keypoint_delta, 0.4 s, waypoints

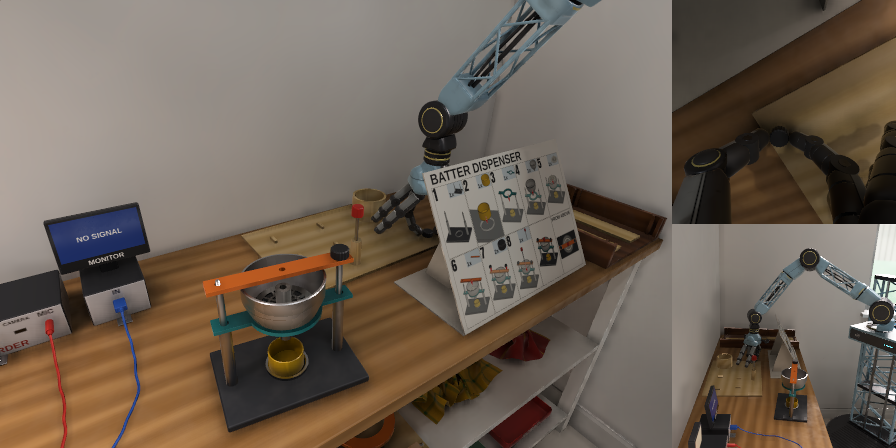R 238 488 897, -1 100 0, -100 -1 -6, 25, tips 0 -32 176, 30 125 157, 0 17 178, -30 124 157. Camera 520, 1 47 88, 100 -2 0

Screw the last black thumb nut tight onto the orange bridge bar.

R500493500482500499519501501t500514496i500489509m500481491r500488509
